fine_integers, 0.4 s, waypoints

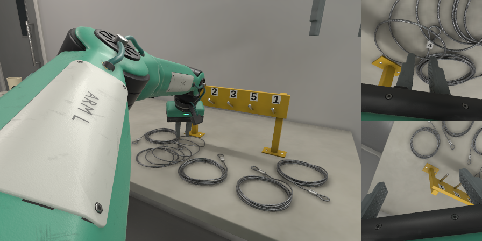R 656 -223 364, 0 0 -100, 0 100 0, 110. L 881 84 47, 42 -1 -91, 0 100 -1, 20. Camera 171 196 333, 94 -14 -32, -14 -99 2
65629,-22344,36360,-25,-31394,-6,11000,88064,8382,4658,-5,27063,-87,2035

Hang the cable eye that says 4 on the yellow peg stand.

65627,-22343,36364,-26,-31405,3,11000,88153,9289,1233,313,27084,-145,2035
